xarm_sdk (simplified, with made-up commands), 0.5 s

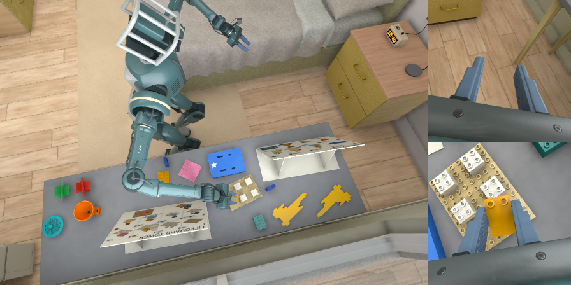R 460 -531 80, 58 8 -81, 11 -99 -1, 30. L 462 319 178, 80 -17 -57, -20 -98 1, 39. Base. Camera 403 -700 1256, -6 36 -93, 99 11 -2
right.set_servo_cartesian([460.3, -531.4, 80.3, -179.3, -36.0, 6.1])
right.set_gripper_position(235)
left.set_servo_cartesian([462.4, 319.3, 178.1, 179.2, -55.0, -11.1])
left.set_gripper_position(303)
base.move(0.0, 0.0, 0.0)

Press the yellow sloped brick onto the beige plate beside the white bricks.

right.set_servo_cartesian([460.0, -514.3, 72.6, -179.4, -36.2, 24.1])
right.set_gripper_position(134)
base.move(0.1, 0.1, 0.0)
